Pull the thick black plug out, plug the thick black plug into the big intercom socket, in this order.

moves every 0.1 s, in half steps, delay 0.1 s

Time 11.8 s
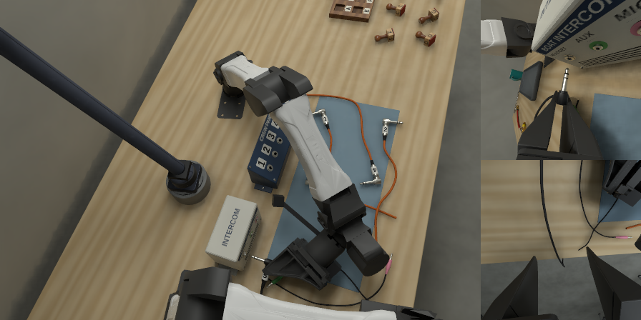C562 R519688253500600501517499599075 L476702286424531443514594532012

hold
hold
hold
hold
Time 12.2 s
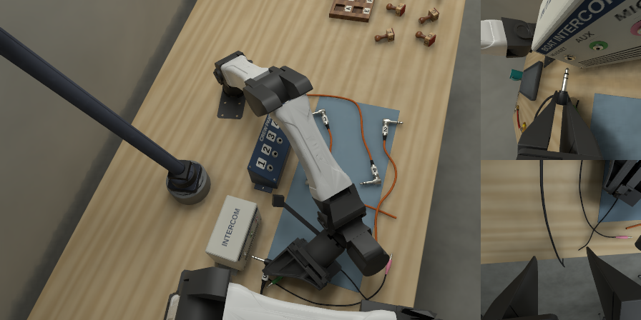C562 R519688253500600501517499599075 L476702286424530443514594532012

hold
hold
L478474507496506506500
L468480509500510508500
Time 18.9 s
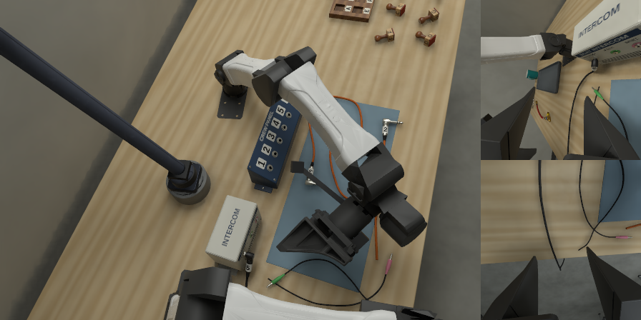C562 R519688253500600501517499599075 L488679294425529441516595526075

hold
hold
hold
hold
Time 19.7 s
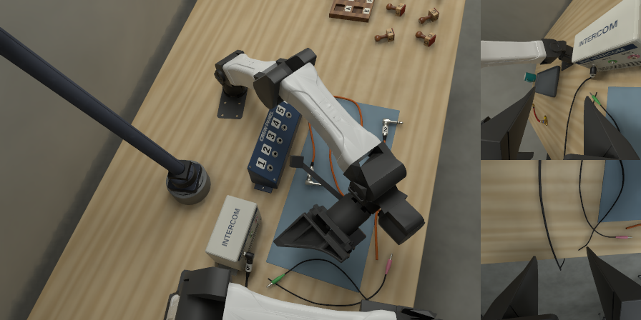C562 R519688253500600501517499599075 L487678295423529443514595529075

hold
hold
hold
hold
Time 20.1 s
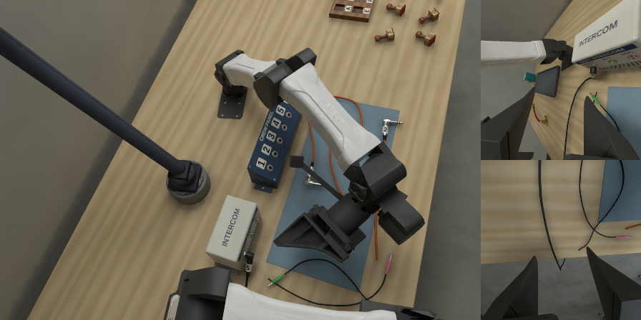C562 R519688253500600501517499599075 L487678295423529443514595529075

hold
hold
hold
hold
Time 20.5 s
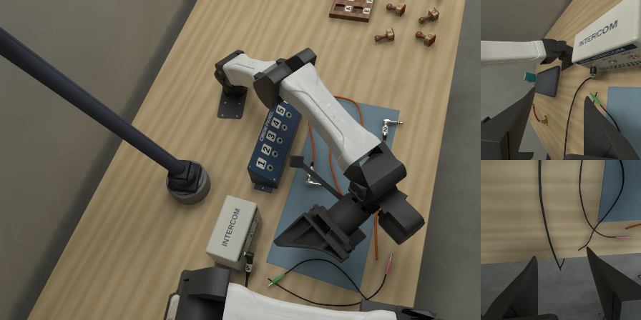C562 R519688253500600501517499599075 L487678295423529443514595529075

hold
hold
hold
hold
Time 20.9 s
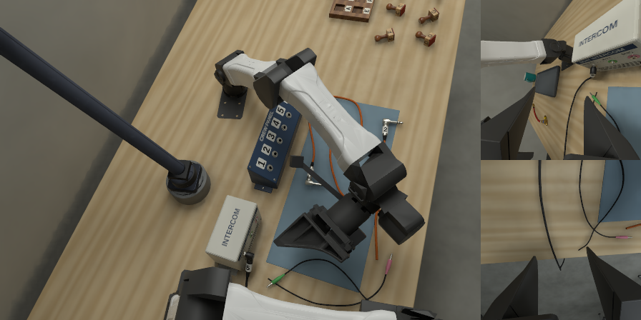C562 R519688253500600501517499599075 L487678295423529443514595529075

done
